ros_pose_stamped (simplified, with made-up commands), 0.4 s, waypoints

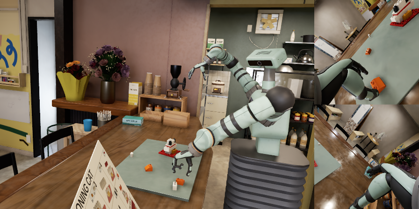R 420 -103 421, 0 0 -100, 100 0 0, 81, tips 13 -10 103, 18 89 104, 3 90 105. L 370 492 63, 0 0 -100, -100 6 0, 30, tips 13 -10 104, 13 -69 105, 5 -36 62. Base. Camera 216 1400 526, 29 -94 -19, -95 -31 6
right_pose: {position: {x: 0.4204, y: -0.1029, z: 0.4206}, orientation: {x: -0.707, y: -0.707, z: -0.001, w: 0.001}}
right_gripper: {position: 0.0806}
right_thumb: {thumb_x: 0.0126, thumb_y: -0.0103, thumb_z: 0.1033}
right_index: {index_x: 0.0178, index_y: 0.0890, index_z: 0.1043}
right_middle: {middle_x: 0.0034, middle_y: 0.0896, middle_z: 0.1053}
left_pose: {position: {x: 0.3704, y: 0.4925, z: 0.0628}, orientation: {x: 0.687, y: -0.727, z: 0.000, w: 0.000}}
left_gripper: {position: 0.0299}
left_thumb: {thumb_x: 0.0127, thumb_y: -0.0100, thumb_z: 0.1042}
left_index: {index_x: 0.0127, index_y: -0.0685, index_z: 0.1053}
left_middle: {middle_x: 0.0050, middle_y: -0.0364, middle_z: 0.0621}
base: {forward: 0.0000, left: 0.0000, turn_left: 0.000}

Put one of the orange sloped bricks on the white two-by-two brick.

right_pose: {position: {x: 0.4202, y: -0.1030, z: 0.4206}, orientation: {x: -0.707, y: -0.707, z: -0.001, w: 0.002}}
left_pose: {position: {x: 0.3708, y: 0.4928, z: 0.0297}, orientation: {x: 0.693, y: -0.721, z: 0.001, w: 0.002}}
left_gripper: {position: 0.0301}
left_thumb: {thumb_x: 0.0127, thumb_y: -0.0101, thumb_z: 0.1042}
left_index: {index_x: 0.0128, index_y: -0.0688, index_z: 0.1054}
left_middle: {middle_x: 0.0047, middle_y: -0.0363, middle_z: 0.0625}
base: {forward: -0.0001, left: 0.0000, turn_left: 0.000}
